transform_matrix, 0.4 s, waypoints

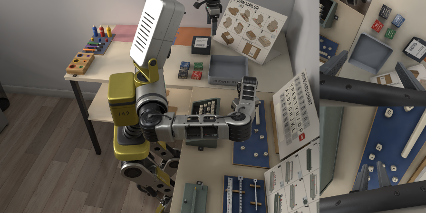R 458 -35 68, 0 0 -100, 96 29 0, 20. L 388 392 316, 0 0 -100, 0 100 0, 110. Base. Camera 73 -932 1051, 1 73 -69, 99 -7 -7
right matrix: -0.291 0.957 -0.001 0.458 0.957 0.291 0.005 -0.035 0.005 0.000 -1.000 0.068; gripper: 0.020
left matrix: -1.000 -0.001 0.000 0.388 -0.001 1.000 -0.001 0.392 0.000 -0.001 -1.000 0.316; gripper: 0.110
base: 0.000 0.000 0.000

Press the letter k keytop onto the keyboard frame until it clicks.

right matrix: 0.203 0.979 -0.001 0.532 0.979 -0.203 0.001 -0.104 0.001 -0.001 -1.000 0.036
left matrix: -1.000 -0.001 0.000 0.388 -0.001 1.000 0.000 0.392 0.000 0.000 -1.000 0.316
